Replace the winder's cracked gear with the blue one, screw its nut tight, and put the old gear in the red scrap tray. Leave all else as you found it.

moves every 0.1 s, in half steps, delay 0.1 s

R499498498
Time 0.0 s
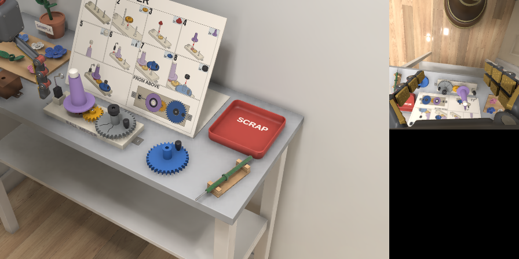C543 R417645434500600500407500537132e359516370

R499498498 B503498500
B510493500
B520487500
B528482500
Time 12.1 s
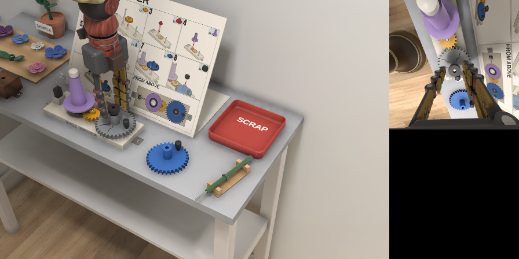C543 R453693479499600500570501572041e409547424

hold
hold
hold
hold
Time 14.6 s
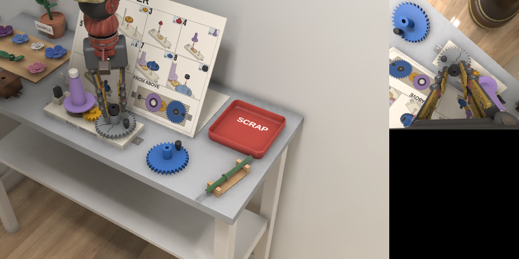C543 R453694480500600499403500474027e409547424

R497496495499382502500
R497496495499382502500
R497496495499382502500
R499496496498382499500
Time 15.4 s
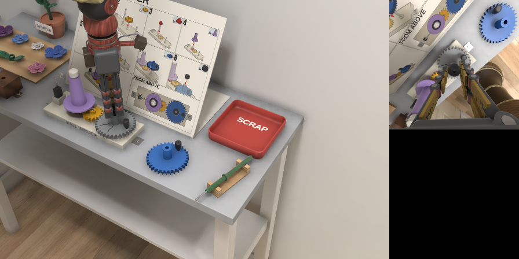C543 R453693480500600500535500406027e409547424

R499496498498470499500
hold
hold
hold
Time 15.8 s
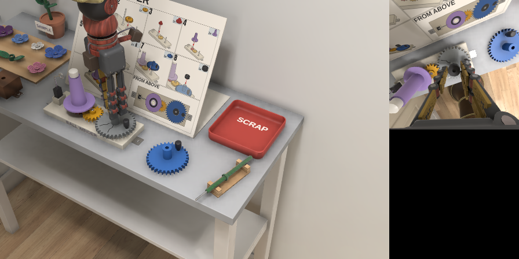C543 R453693479500600499563500423038e409547424

R500496500500508500500
R501496498500546500500
R499496498500590500500
R499496498500614500500
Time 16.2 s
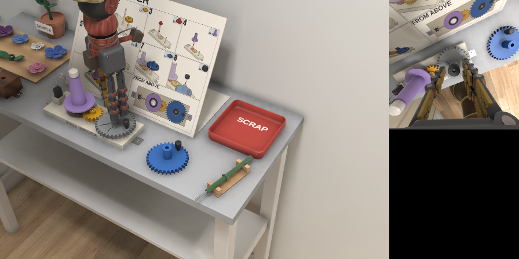C543 R453693479500600499546499411041e409547424

R498496499500618500500
R498496499500618500500
R498498499500618500500
R499496498501618498500
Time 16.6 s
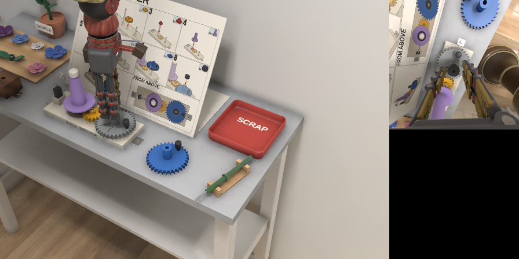C543 R453693479499600499475499403041e409547424

R499496498499618498500
R499496498498618499500
R498498499500618500500
R500498500500618500500
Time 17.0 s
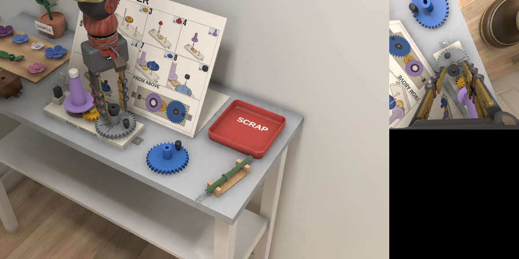C543 R453693479499600499407499463041e409547424

R499496498500618500500
R499496498500618500500
R499496498500618500500
R498496499500618500500
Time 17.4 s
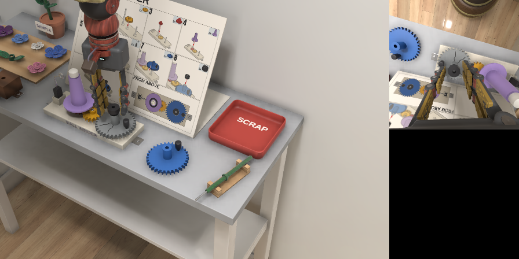C543 R453693479499600499406499534041e409547424

R498496499500618500500
R499496498500618500500
R499498498500618500500
R499498498500618500500
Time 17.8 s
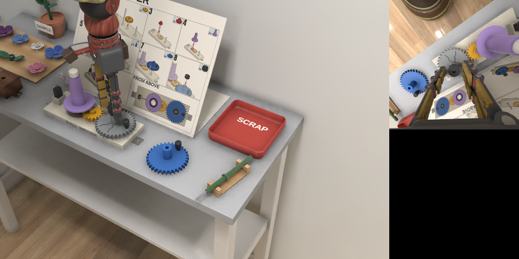C543 R453693479499600500472500596041e409547423

R498498499498618499500
R499496498498618499500
R498496499501610498500
R499496498501572498500
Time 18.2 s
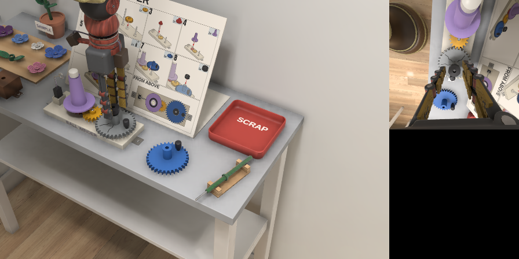C543 R453693479499600499553501585041e409547424

hold
R498496499500504500500
R498496499500500500477
hold
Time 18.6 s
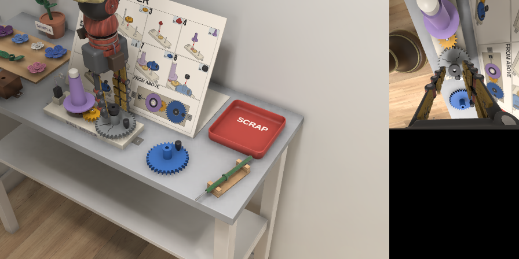C543 R453693479500600500570501572041e409547424

hold
hold
hold
hold
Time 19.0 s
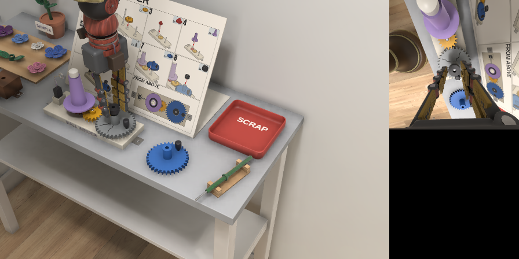C543 R453693480500600500570501572028e409547424

hold
hold
R497498497500492500500
R497498497500454500500
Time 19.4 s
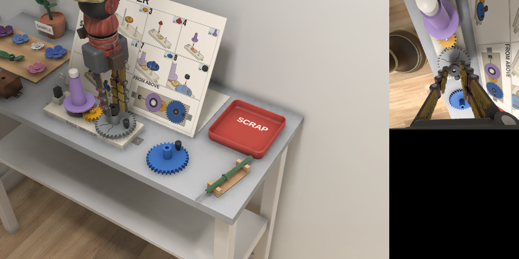C543 R453693480500600500570500572027e409547423

R497498497500412500500
R497498497499386502500
R497498497499380502500
R497498497499380502500
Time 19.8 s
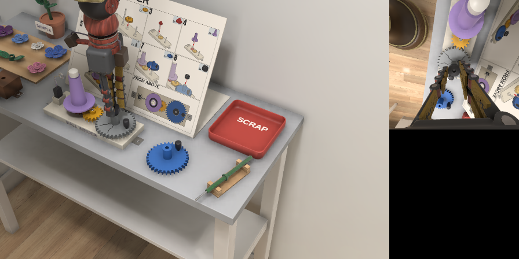C543 R453693480500600500516500599027e409547423

R497498497500382500500
R497498497499382502500
R497498497499380502500
R497498497499380502500
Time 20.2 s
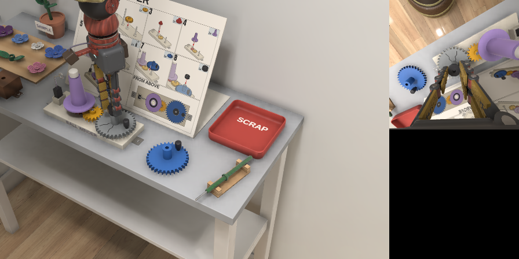C543 R453693480499600500429500571027e409547423

R497498495500382500500
R497498495500382500500
R497498495500382500500
R497498495500382500500
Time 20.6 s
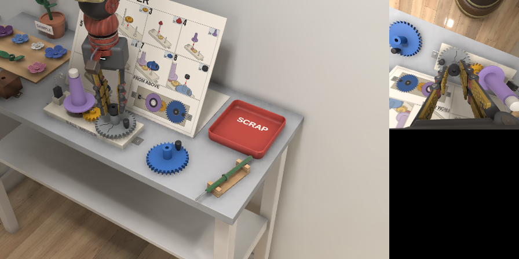C543 R453693480500600500400500505027e409547423

R497498495500382500500
R497498495498382499500
R499498496498382499500
R499498496499382502500
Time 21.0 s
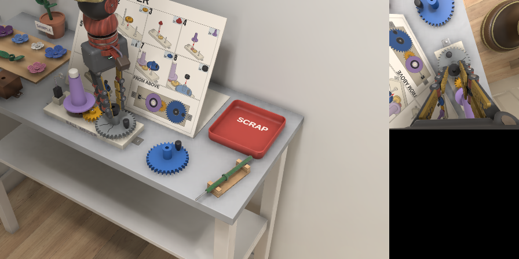C543 R453693480500600499429500430027e409547423

R499498496500382500500
R499498498500380500500
R499498498498380499500
R499498498500382500500
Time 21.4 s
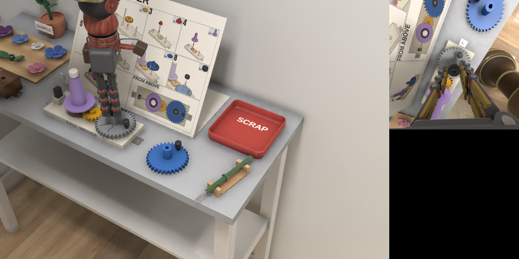C543 R453693480500600499515500401027e409547423

R499498498500390500514
R499498498500428500500
hold
R499498498500496500500
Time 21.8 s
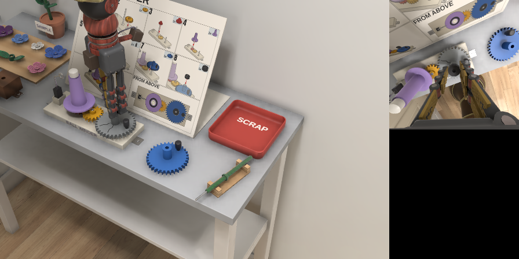C543 R453693479500600500563500422030e409547423

hold
hold
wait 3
R499496498
R499492498
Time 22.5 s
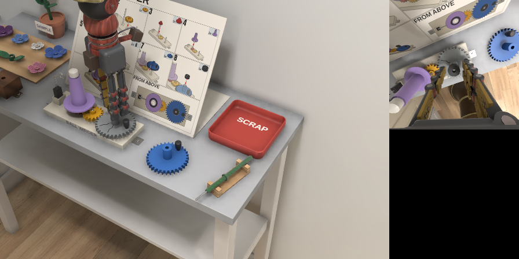C543 R453693479500600500563500422041e409547423

hold
hold
hold
hold
R499496498500544500500
